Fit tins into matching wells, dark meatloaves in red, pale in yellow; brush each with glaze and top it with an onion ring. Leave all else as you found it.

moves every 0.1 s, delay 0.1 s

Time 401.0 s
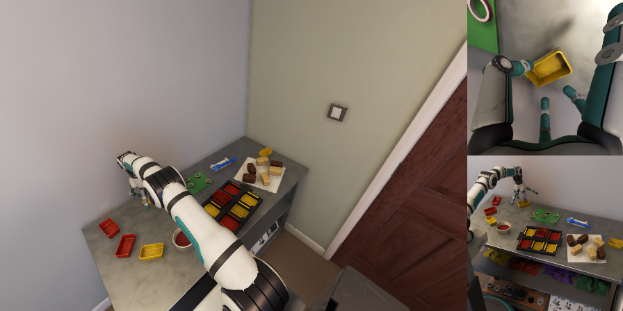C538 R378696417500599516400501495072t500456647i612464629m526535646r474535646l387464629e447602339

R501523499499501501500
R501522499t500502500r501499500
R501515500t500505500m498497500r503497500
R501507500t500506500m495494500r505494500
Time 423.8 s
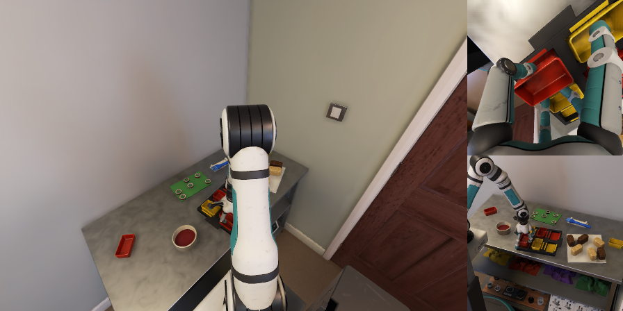C539 R493697379491599507560500580058t500463647i597469641m521530647r479530647l402468641e504546325

R500500499
R499505499
R498512499499501500500
R498515499
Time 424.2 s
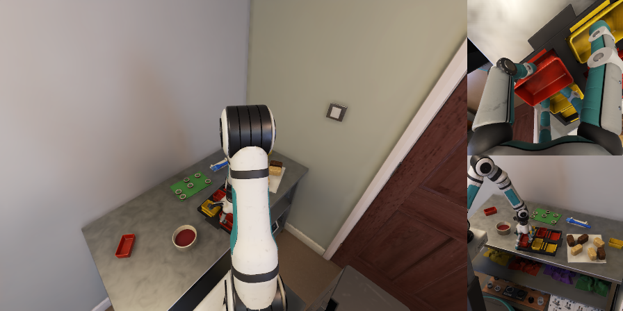C538 R492699379491599507560500580058t500463647i597469641m521530647r479530647l402468641e503547328

R500514500
R501508500
hold
R500499499
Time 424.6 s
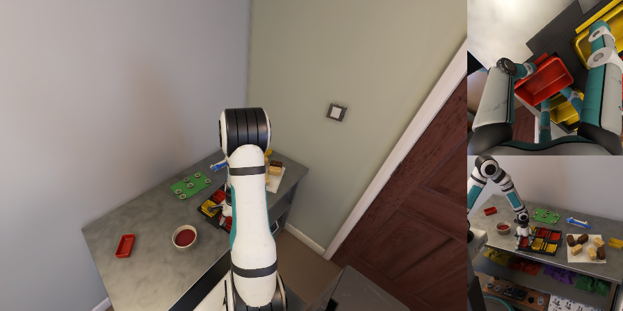C539 R492704379491599506561501579058t500463647i597469641m521530647r479530647l402468641e503550331

hold
Rt500505499m498496499r501497499
R501500500t500502500m499498500r501499500
R501501499t500499500m500501500r500501500
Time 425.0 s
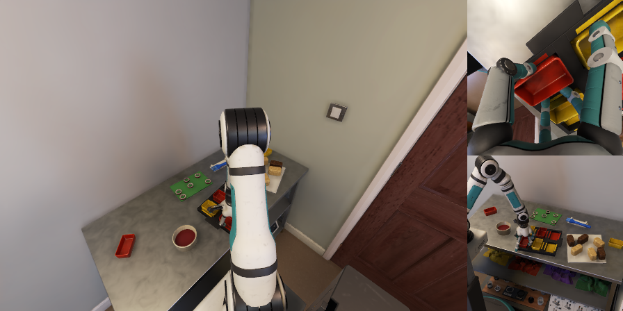C538 R492704379491599506561501579059t500462647i597469641m521530647r479530647l402468641e502550332

hold
R500499499m501501500r499501500
R500496500t500499500r498501500
R500492500t500498500m502502500r497502500
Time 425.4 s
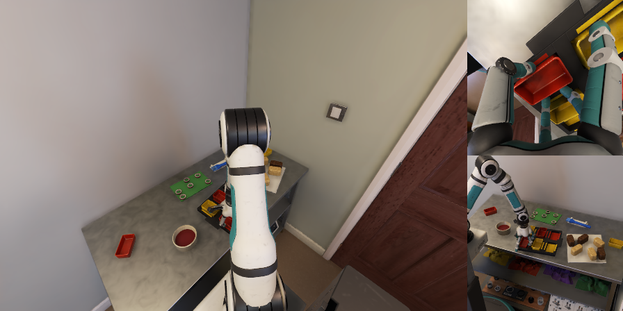C538 R492704379491599506561501579061t500461647i597469641m522532647r479532647l402468641e502550331

R498482499t500494500i504499498m504505500r496505500l497499498
R495471497i509497494m504504500r497504500l491497494
R485470494500502500500t500497500i511496492l489496492
R475477491499505500500i509497493r499501500l490497492
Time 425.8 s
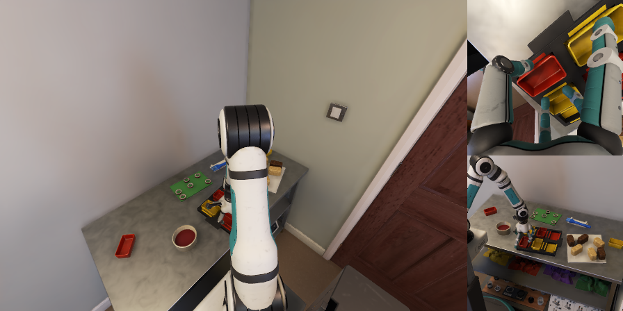C538 R488694379491599506562501579072t500455647i605466636m525536647r475536647l395466636e502544323

R463487489499508500500i507498494l493498494
R454494488499510500500i505498496
R449498486498511499500l497499497
R447499485498511499500
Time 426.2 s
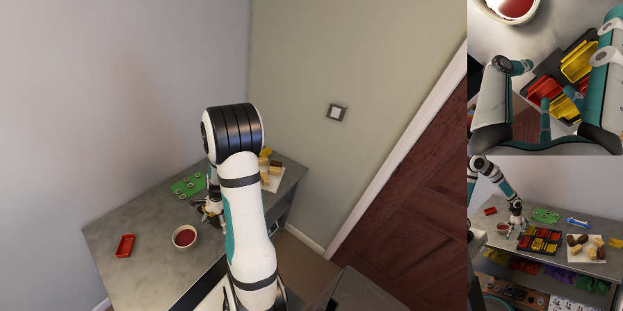C538 R470690373493600506572501569072t500456647i611464631m526536647r475536647l388464630e494543318

R446500484499511500500
R447500484499511500500i501500499
R447499485498511500500
R447499484498511500500
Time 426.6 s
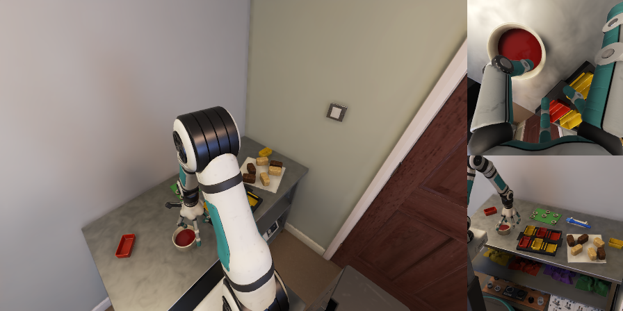C538 R446690367496600505583501556073t500456647i612463629m526536647r475536647l387463629e482545316

R447500484499511500500
R447499485499511500500
R447499485498511500500
R447499485498511500500
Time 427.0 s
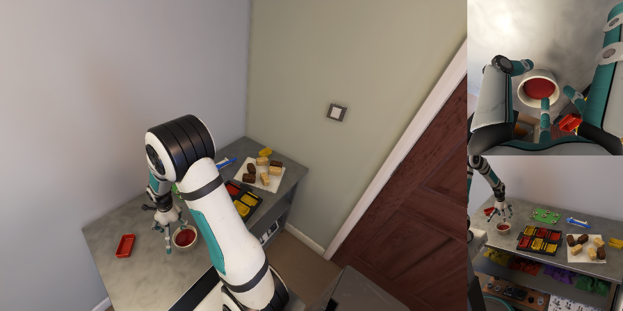C538 R422690360498600503591501542073t500456647i613463629m526536647r475536647l387463629e471549314

R447499485499511500500
R447499485499511500500
R447499485499511500500
R448499485499511500500
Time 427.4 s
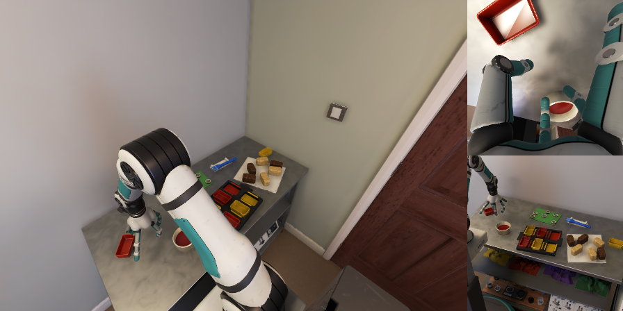C538 R398690353500600502597500526073t500456647i613463629m526536647r475536647l387463629e459556312

R454500487498511500500
R461501489498511500500
R470505492499507501500
R478511494
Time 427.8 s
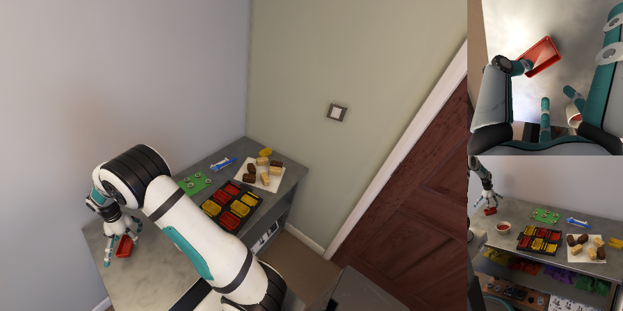C538 R380692348501600500599499511073t500456647i613463629m526536647r475536647l387463629e449564311

R488510496
R497505499
hold
R502499500500500500500
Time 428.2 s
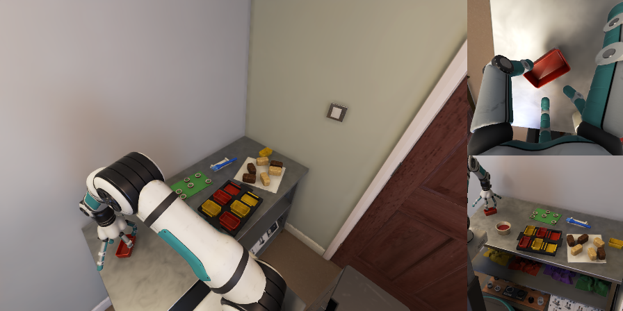C538 R377695347500600500599500511073t500456647i613463629m526536647r475536647l387463629e447567311

hold
hold
R502500500
R501507502500501500500
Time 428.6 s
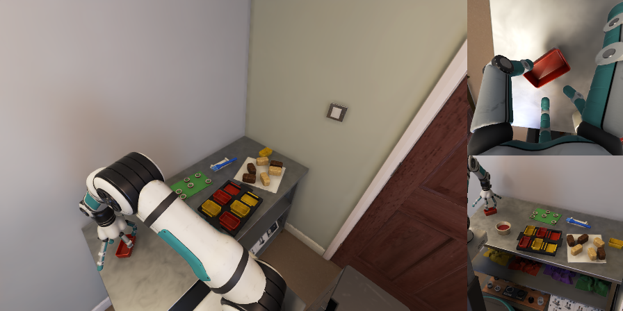C538 R377695347500600500599500511073t500456647i613463629m526536647r475536647l387463629e447567311

R501517503500503501500
R501523503
R501522502t500502500m499498500r500499500
R501515501t500506500m497495500r502496500
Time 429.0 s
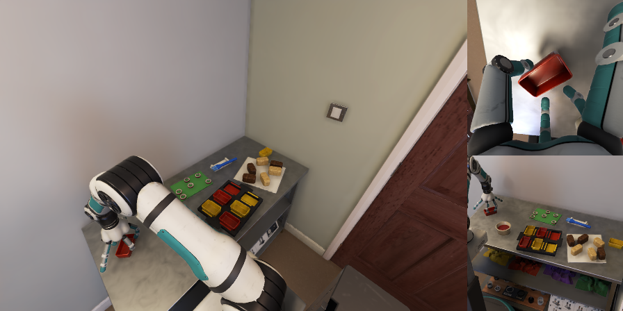C538 R377704348500600500600500508072t500456647i613463629m526536647r475536647l387463629e444572313

R501507500r505493500
Rt500506500m496495500r503496500
Rt500506500m496495500r503496500
Rt500502499m499499499r501499499
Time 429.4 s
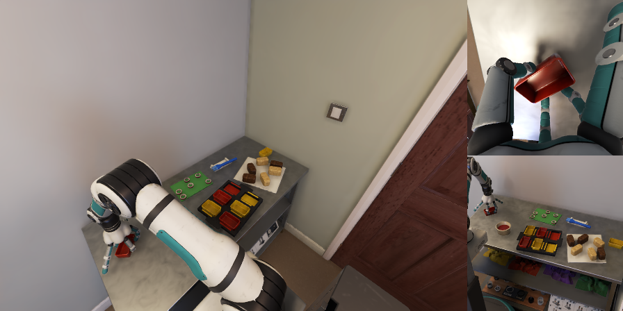C538 R377706348500600500600500508060t500462648i613463629m522531648r478531647l387463629e443573314

Rt500505498i498501502m498497498r503496498l502501502
Ri494502505m498496498r503495498l505502504
R501490500t500506498l506502505
R502478500i494502505l506502505
R506467502i494502505r501496499l505501504
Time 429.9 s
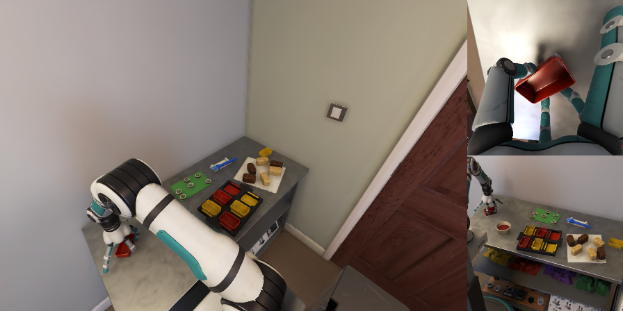C538 R377703348500600500600500508059t500463647i608465633m521530646r479530646l392465633e445571313

R511461505i494502504l505501504
R517468507500496500500i494502504l505502504
R520481508500490500500i494502504l505502504
R527491512500486499500l505502504
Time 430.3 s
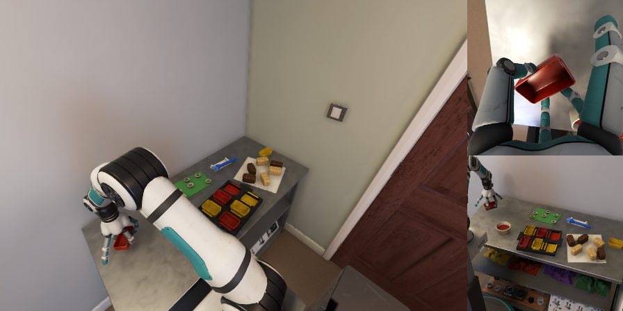C538 R382690351499600500599501513059t500463647i601467638m521530646r478530646l398467638e452562312

R534496515500484499500
R539498517500483500500
R542498518500483500500
R543498518500482500500m499496499l500500499
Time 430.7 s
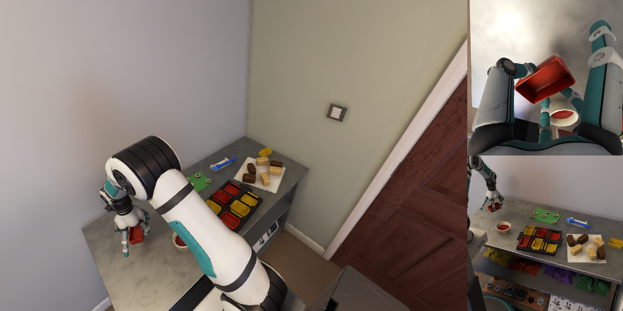C538 R397689357500600500593500537059t500463647i598468641m521530646r478530646l402468641e460556314

R543499518500482500500
R542500518500483500500
R542499519500483499500l501500500
R543499519500482499500
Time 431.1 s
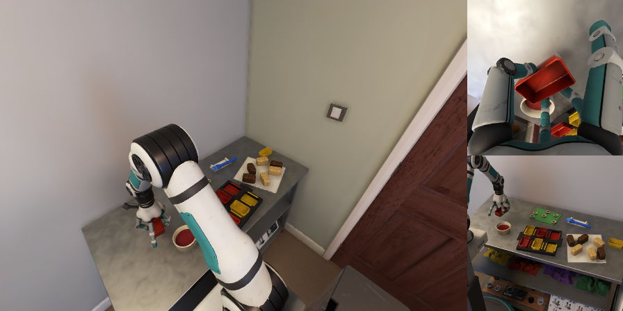C538 R415689365499600500580501560059t500463647i598468641m522530646r478530646l402468640e468552318

R542499518500482500500
R536499515500485500500
R527499511501489500500
R516499506501494500500
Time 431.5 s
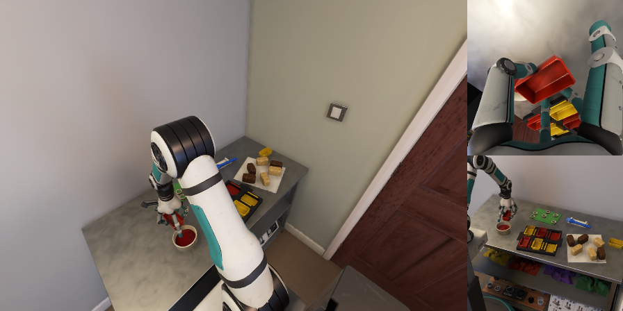C538 R431689372499600500563501577059t500463647i598468641m522530646r478530646l403468640e475550320

hold
R501499500500500499500
hold
hold
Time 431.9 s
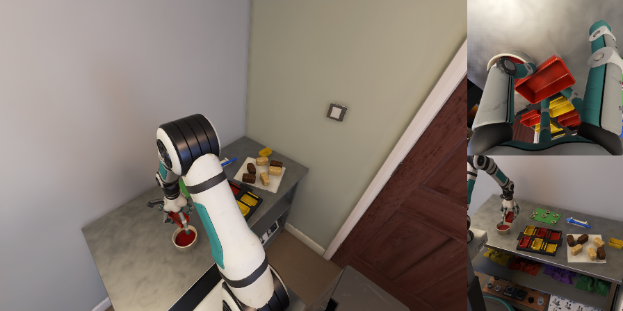C538 R433689374500600500560500580059t500463647i598468641m522530646r478530646l403468640e476550320

B500495500
B500487500
B499476500
B499465500
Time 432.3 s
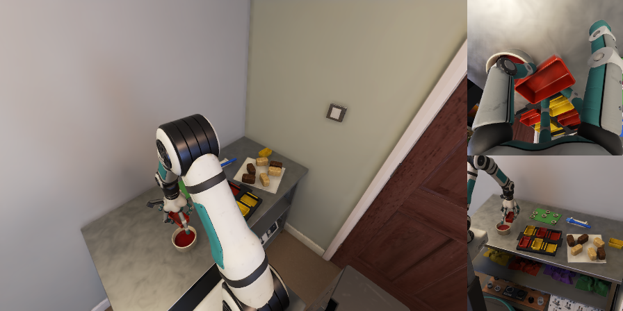C538 R434688374500600500561500580059t500463647i598468641m522530646r478530646l403468640e478550322

B499455500
B499448500
B499442501
B499438501
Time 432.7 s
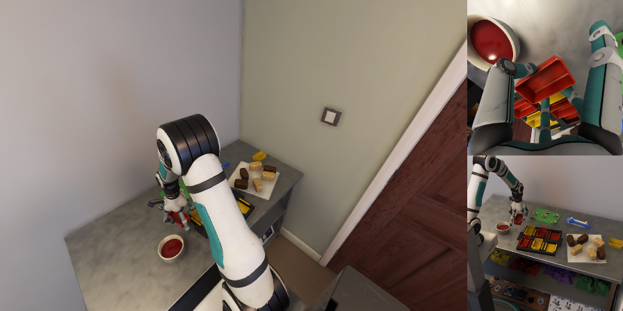C538 R434689374500600500561500580059t500463647i598468641m522530646r478530646l403468640e478550323

B499435500
B499433500
B499434500
B499437500
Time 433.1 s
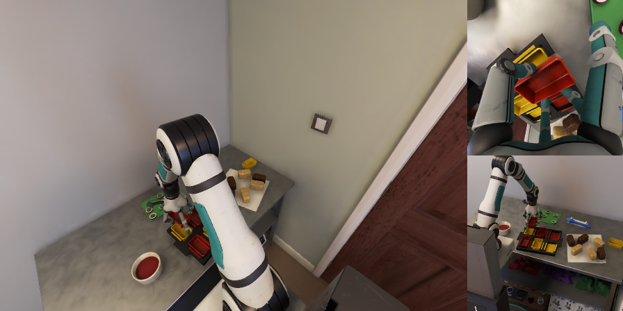C538 R433689374500600500561500580059t500463647i598468641m522530646r478530646l403468640e478550323

B499442500
B499449501
B499456501
B499465500
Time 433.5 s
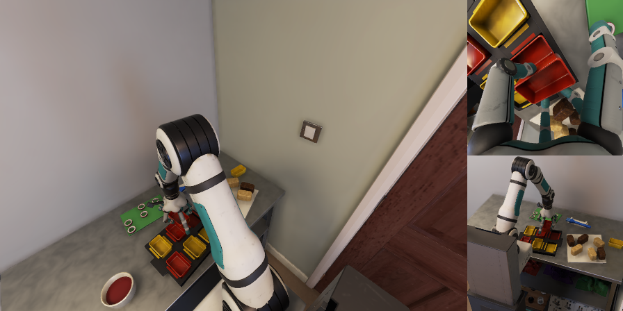C539 R433689373500600500561500580059t500463647i598468641m522530646r478530646l403468640e477550321

B499475500
Rm500496499r500496499l499500500 B499486500
hold
hold
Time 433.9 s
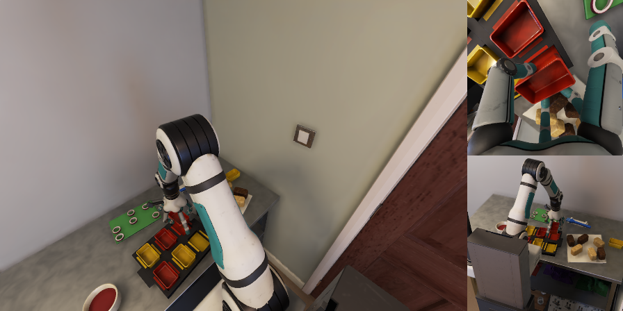C539 R433689373500600500561500580059t500463647i598468641m522530646r478530646l402468640e475550319

hold
hold
hold
hold
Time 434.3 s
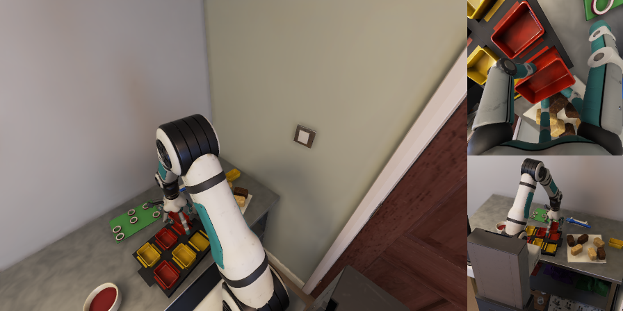C538 R433689374500600500561500580059t500463647i598468641m522530646r478530646l402468640e476550320

hold
hold
R501502500m497496499r502496499
R501509500
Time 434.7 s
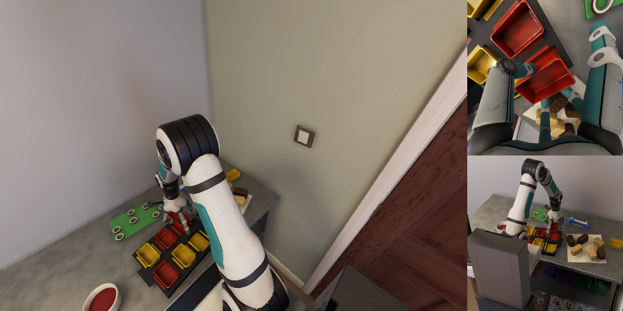C538 R433689374500600500561500580059t500463647i598468641m522530646r478530646l402468640e475550321

R502516501
R502518501
R502515501
R502509499
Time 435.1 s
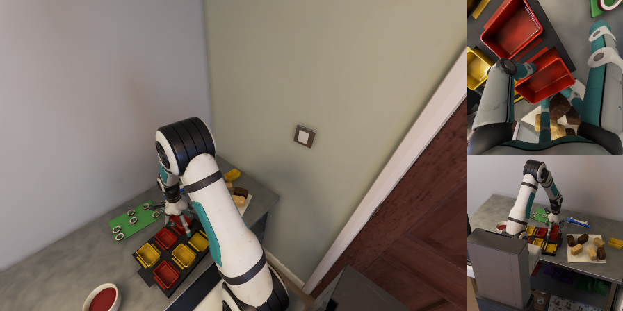C538 R434696374500600500561500580058t500463647i598468641m521530647r478530646l402468640e473554324

R501503499
hold
hold
hold
R501502499500500501500
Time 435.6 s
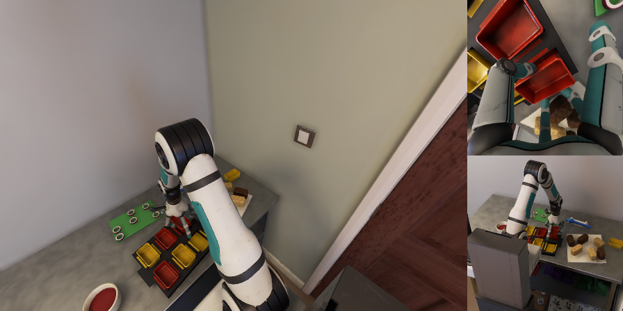C538 R434697374500600500561500580058t500463647i598468641m521530647r478530646l402468640e472554325

R501506499499501501500
R501511499499501501500
R501514500
R501512499
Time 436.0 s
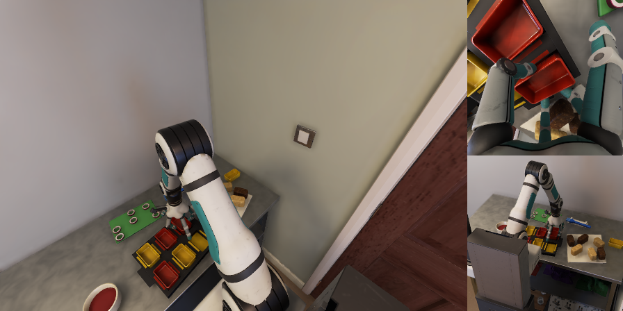C538 R433702374499600499561501579058t500463647i598468641m521530647r478530646l402468640e471557327

R501508499
R501504499
hold
hold
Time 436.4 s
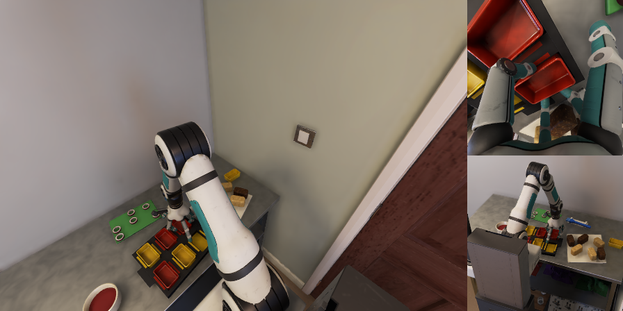C538 R434705373499600499561501579058t500463647i598468641m521530647r478530646l402468640e470558328

R501499500t500505498m499497499r502497499
R501500500t500502500m499499500r501499500
R501501500t500499500m500501500r499500500
Rr499501500
Rt500499500m501501500
R501497500m502502500r499502500
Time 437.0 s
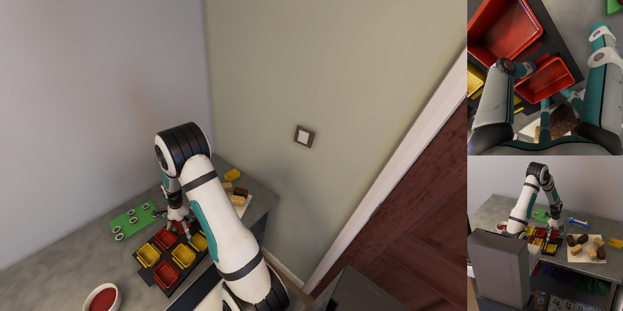C538 R433705374499600500561501579060t500461647i598468641m521530646r478531646l402468640e470558328

R501493500t500498499m503503500r498503500
R502482501t500495499i504499498m504505500r496505500l497499498
R504472503t500499499i508497494m501501500r499501500l492497495
R508470509500501500500t500498500i511496492m502502500r498502500l490497493
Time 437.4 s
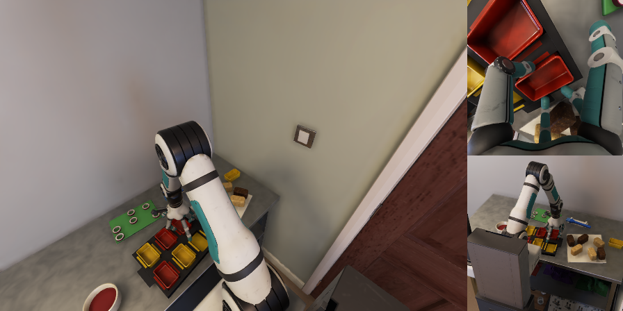C538 R434700374499600499561501579068t500458646i600468640m524534646r476534646l401468640e473554325

R513475517500503500500t500496500i510497492m504504500r497504500l490497492
R515484520500509500500t500494500i508498494m504505500r496505500l493498494
R515492519500515500500i504499496l495498495
R517497524500517500500i503499497m502502500l497499497
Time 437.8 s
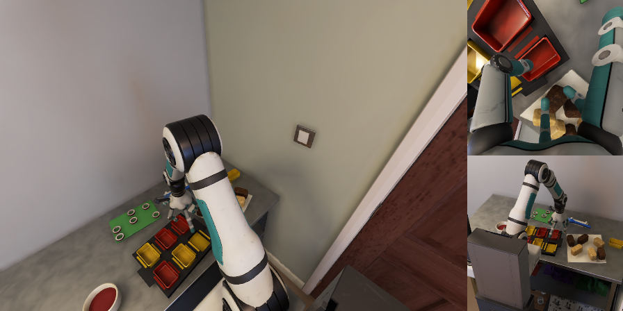C538 R439691381499600500569501573077t500453646i611464631m527538646r473538646l390464631e478552325

R522499530500518500500
R525500534500518500500
R526499535500518500500
R527499535500518499500
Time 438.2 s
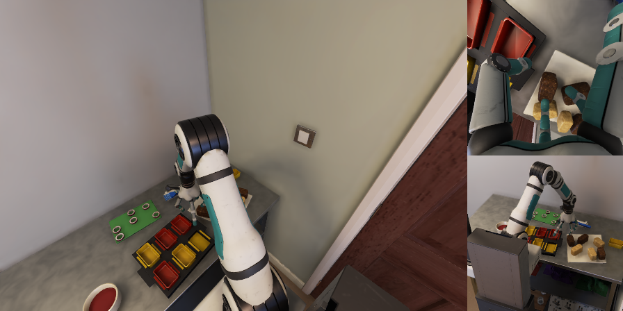C538 R448691394498600499586502552081t500452646i612464629m528539646r472539646l388464629e482555332

R526499535500518499500l499500500
R526500535501518500500
R526499535501518500500
R526499535501518499500
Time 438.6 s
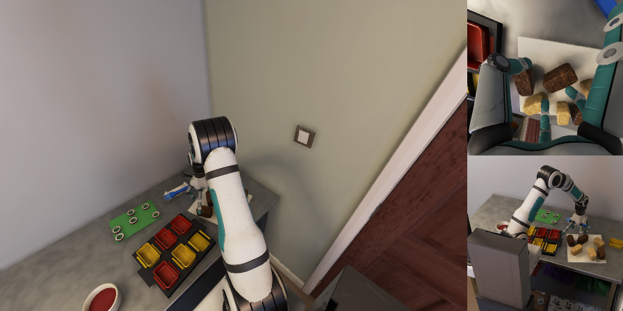C539 R459691410499600500597501526081t500452646i613464629m528539646r472539646l387464629e487561340

R525499534500518499500
R525499534500518500500
R526499535501518500500
R526499535501518500500
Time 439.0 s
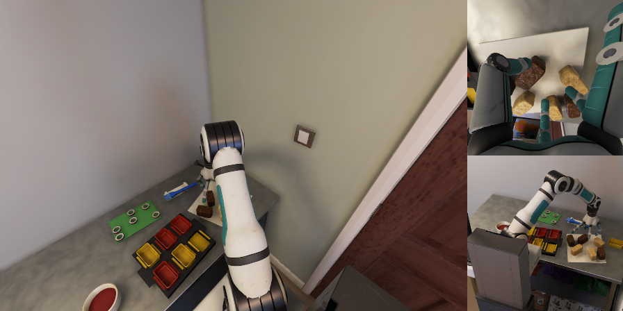C539 R470691426499600500600501498081t500452646i613464629m528539646r472539646l387464629e492568347

R525499534500518500500
R525499534500518499500
R525499535501518499500
R524499533501518500500
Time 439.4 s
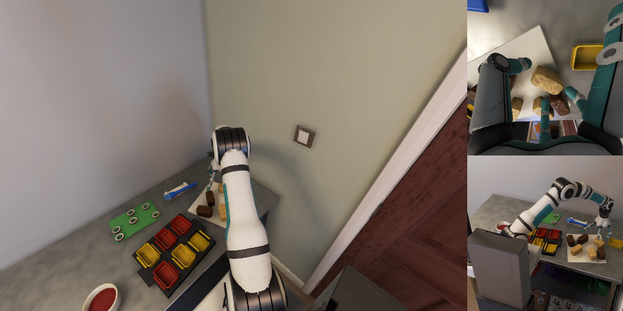C539 R481691441500600499596500471081t500452646i613464629m528539646r472539646l387464629e497579355

R522499530501517500500
R518500523500516500500
R513501517500515500500
R511506514501510499500
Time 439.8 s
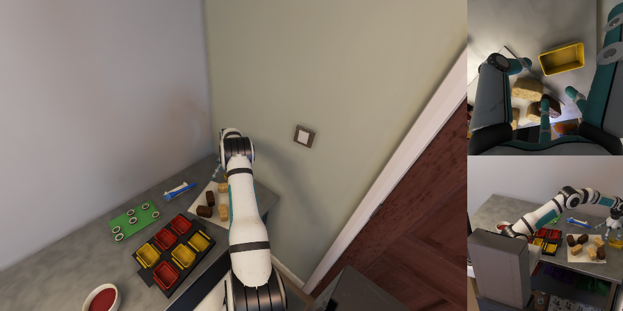C539 R490691453499600499585500447081t500452646i613464629m528539646r472539646l387464629e500590360

R510511514
R507510509
R503504503
hold
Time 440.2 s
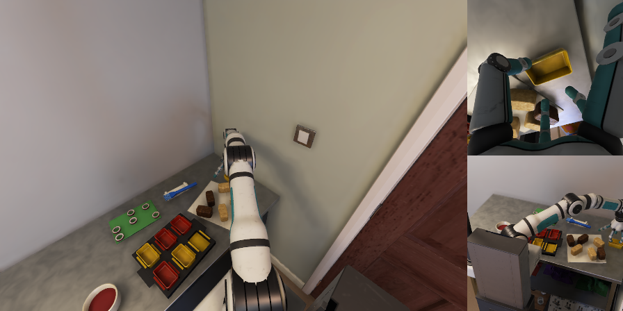C539 R494695459500600500582500442081t500452646i613464629m528539646r472539646l387464629e501597363

R500499498
hold
hold
hold
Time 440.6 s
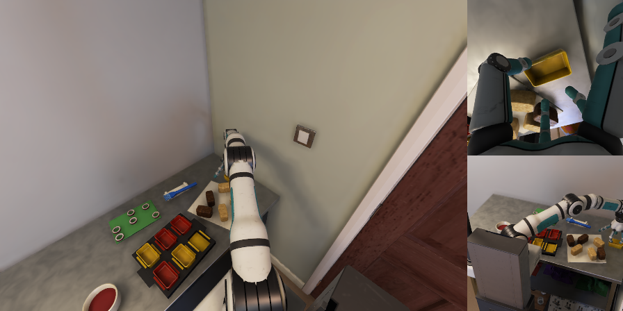C539 R494695459500600500582500442081t500452646i613464629m528539646r472539646l387464629e501597363

R499507497500501500500
R499517496500503501500
R499522496500503501500
R499521497500502500500m499499500
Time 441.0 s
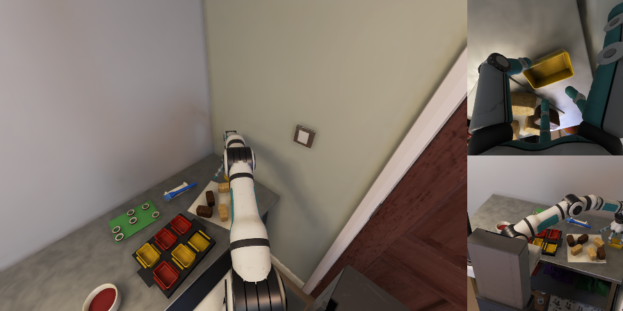C539 R493700458499600500580500440081t500452646i613464629m528539646r472539646l387464629e501600364

R499514498t500504500m497497500r502497500
R500507499t500507500m495494500r504494500
R500501499t500510500m494492500r506491500
Rt500511500m493491500r507491500
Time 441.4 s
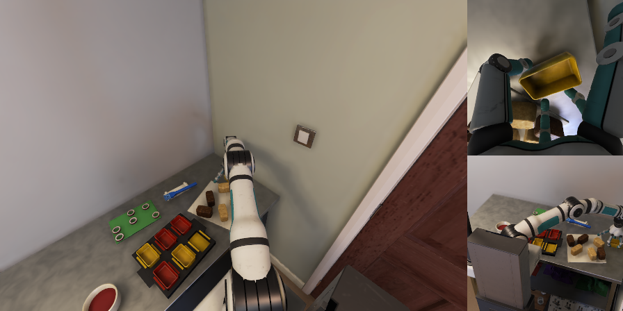C539 R493706458500600500580500439072t500457646i613464629m525535646r474536646l387464629e501603364

Rt500501500m500499500r501500500
Rt500501499i497501503m499498499r500500499l502500502
Rt500500499i495501505l505501504
R500489499t500505499i494502505m497496499r502497500l506502505
